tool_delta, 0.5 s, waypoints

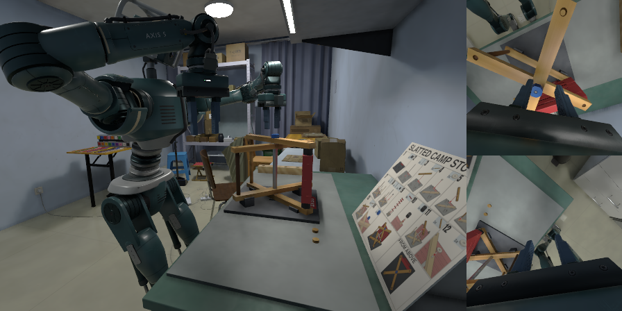R -67 40 529, -1 100 -1, -85 -1 -52, 43. L 151 61 891, 0 100 -1, 80 0 59, 44. Base. Camera 375, -1 19 98, 100 3 0

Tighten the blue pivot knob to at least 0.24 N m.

R500500500 L615550483499500452500 B500500500
